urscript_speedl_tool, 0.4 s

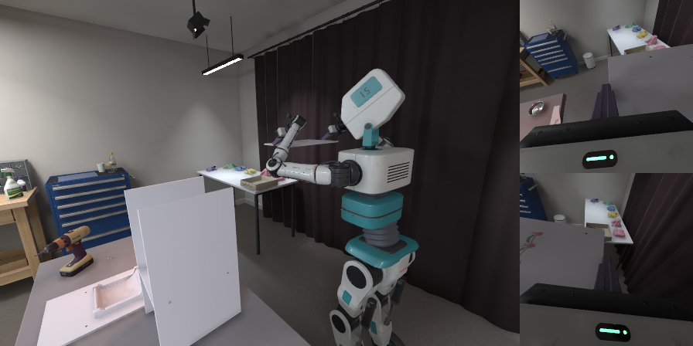R 469 120 1622, -38 50 78, 89 -4 45, 0. L 92 122 1406, -48 50 72, 84 3 54, 0. Base. Camera 703, -1 22 98, 100 3 0

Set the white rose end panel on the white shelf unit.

speedl(in_tool([0.000, 0.000, 0.000, 0.00, 0.00, 0.00]), a=5) # right
rq_move(255) # right
speedl(in_tool([0.000, 0.000, 0.000, 0.00, 0.00, 0.00]), a=5) # left
rq_move(255) # left
set_base([0.019, 0.000, 0.099])
